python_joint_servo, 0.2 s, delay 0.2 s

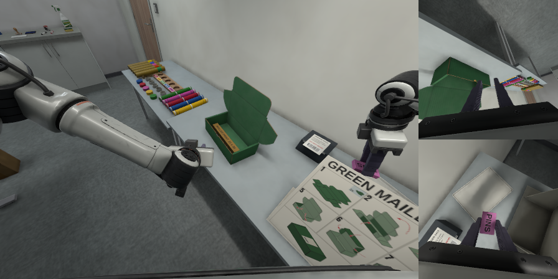R joints 109 76 -113 100 -99 102 146, 373 -518 181, -20 -32 -93, -84 54 -1, 40. L joints 101 15 -123 122 -147 77 -61, 497 31 152, 76 -8 -64, 12 99 1, 34. Torso joints 383. Base. Camera 149 -3 571, 68 -2 -74, -3 -100 0
right.servo_j([1.898, 1.321, -1.978, 1.752, -1.730, 1.785, 2.540])
right.gripper.move(0.040)
left.servo_j([1.768, 0.255, -2.146, 2.122, -2.570, 1.341, -1.065])
left.gripper.move(0.034)
torso.move(0.383)
base.move(0.000, 0.000, 0.000)

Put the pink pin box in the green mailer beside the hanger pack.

right.servo_j([1.931, 1.118, -1.943, 1.848, -1.638, 1.809, 2.592])
right.gripper.move(0.037)
left.servo_j([1.771, 0.257, -2.145, 2.123, -2.567, 1.340, -1.066])
torso.move(0.382)
